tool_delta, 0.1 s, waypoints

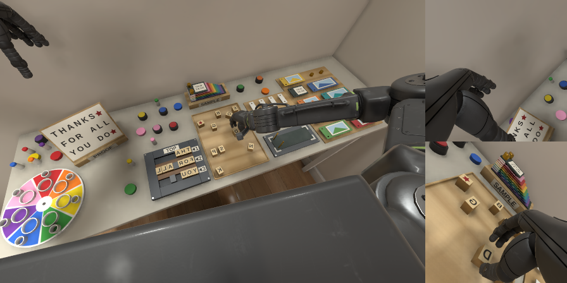R 97 548 354, 0 100 0, -45 0 90, 33, tips 13 17 105, 20 62 106, 5 62 106, -8 34 55, -18 33 50. L -346 198 297, 0 100 0, 22 0 -98, 81, tips 13 10 103, 18 -89 104, 3 -90 105, -11 -90 102, -24 -88 86. Base. Head -13 61. Camera 591, 0 88 48, 100 0 0

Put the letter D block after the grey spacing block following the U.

R501500511500500500501t500500500i500500500r500500500l500500500 L500500500500500500500 B500500500 E503498
